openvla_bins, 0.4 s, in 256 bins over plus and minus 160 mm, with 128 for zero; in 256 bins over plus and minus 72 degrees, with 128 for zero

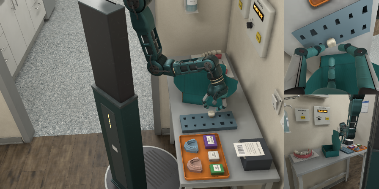R 352 54 1523, 0 67 74, -66 -56 51, 40, tips 0 -28 152, 25 14 153, -25 14 153. Base. Camera 1135, -7 -77 -63

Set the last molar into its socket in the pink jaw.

127 131 131 129 125 128 70 128 128 128 128 128 128 128 128 128 128 128 128
